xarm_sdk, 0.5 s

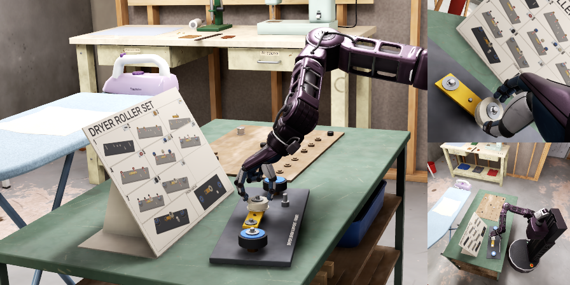R 511 6 64, 0 0 -100, 100 -5 0, 41, tips 12 12 105, 20 65 105, 5 67 105, -9 34 54, -18 34 48. Base. Camera 338 1494 609, 17 -95 -27, -99 -16 -5
arm.set_servo_cartesian([510.7, 6.2, 63.9, -179.9, -0.1, 87.4])
arm.set_gripper_position(433)
arm.move_thumb(12.3, 12.3, 104.6)
arm.move_index(20.0, 65.0, 105.3)
arm.move_middle(4.9, 67.0, 105.3)
arm.move_ring(-8.6, 34.1, 54.5)
arm.move_little(-18.5, 33.8, 47.9)
base.move(0.0, 0.0, 0.0)

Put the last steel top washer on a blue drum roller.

arm.set_servo_cartesian([510.3, -40.4, 91.5, -179.8, -0.1, 87.9])
arm.set_gripper_position(419)
arm.move_thumb(12.3, 12.8, 104.6)
arm.move_index(19.9, 65.0, 105.3)
arm.move_middle(4.9, 65.5, 105.3)
arm.move_ring(-8.7, 34.2, 54.8)
arm.move_little(-18.1, 33.8, 49.1)
base.move(0.0, -0.1, 0.0)
